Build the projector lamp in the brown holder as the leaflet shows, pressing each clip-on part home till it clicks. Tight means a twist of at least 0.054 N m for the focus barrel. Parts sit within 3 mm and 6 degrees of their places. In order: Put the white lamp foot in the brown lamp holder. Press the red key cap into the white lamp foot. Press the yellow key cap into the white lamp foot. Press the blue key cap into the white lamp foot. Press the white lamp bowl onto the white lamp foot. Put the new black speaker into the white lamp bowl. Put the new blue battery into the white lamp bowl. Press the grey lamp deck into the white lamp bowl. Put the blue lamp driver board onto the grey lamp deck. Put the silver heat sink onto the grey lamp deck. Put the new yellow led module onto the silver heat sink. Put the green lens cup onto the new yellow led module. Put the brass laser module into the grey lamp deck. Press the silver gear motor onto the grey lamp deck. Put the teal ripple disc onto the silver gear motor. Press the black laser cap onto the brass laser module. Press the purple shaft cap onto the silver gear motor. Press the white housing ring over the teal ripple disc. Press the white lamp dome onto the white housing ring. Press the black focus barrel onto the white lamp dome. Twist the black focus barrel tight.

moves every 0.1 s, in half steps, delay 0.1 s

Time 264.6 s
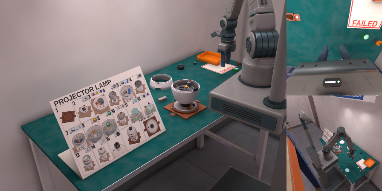C529 R609678649500600500566500575040e620541614

R575540587500496500500
R566538575501496499500
R553532560501496499500
R539524546
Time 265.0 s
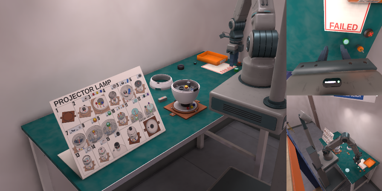C529 R625686666500600499564500577040e630552624

R529518533
R517510520
R507504507
hold
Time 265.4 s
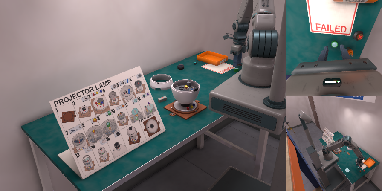C529 R630689672500600499563500577040e633556627

hold
R496514501
R494528500
R497536500
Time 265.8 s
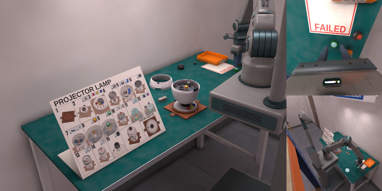C529 R630691672500600500564500577040e632558628

R500532500
R500522500
R500514500
R500506500
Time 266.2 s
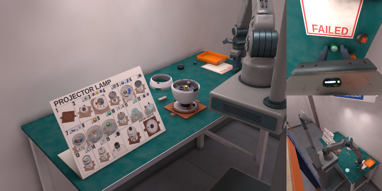C529 R629697672500600500564500577040e632562631

hold
hold
R500500500501500499460
hold
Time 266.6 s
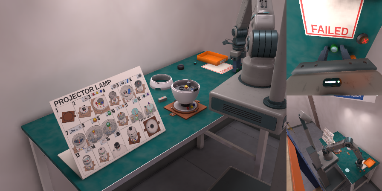C529 R629698672500600500564500577038e632562631

hold
hold
hold
hold
R497484497
